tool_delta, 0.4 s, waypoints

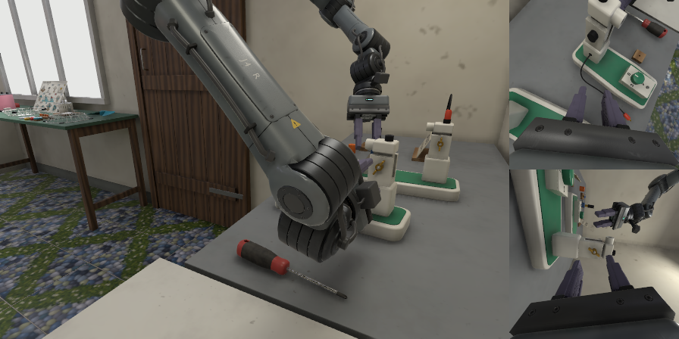R 195 188 495, 61 0 79, -26 -95 19, 44. L 274 181 716, -11 83 -54, -98 -1 19, 30. Base. Camera 1127, -1 32 95, 100 2 0

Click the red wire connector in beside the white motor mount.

R501500501500500599500 L469535504514480475500 B500500500
